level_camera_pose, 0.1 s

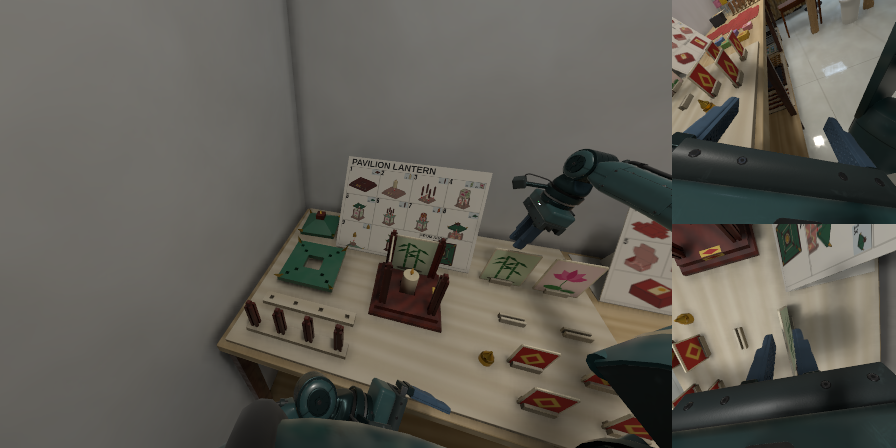R 461 414 464, -20 98 5, 28 1 96, 23. L 153 532 93, 90 39 -21, -41 55 -73, 110. Base. Camera 590, 0 62 79, 100 0 0
R615603366480598505528501596023 L538633273590539479459555427110 B500500500

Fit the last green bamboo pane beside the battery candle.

R619606366480598506528500596026
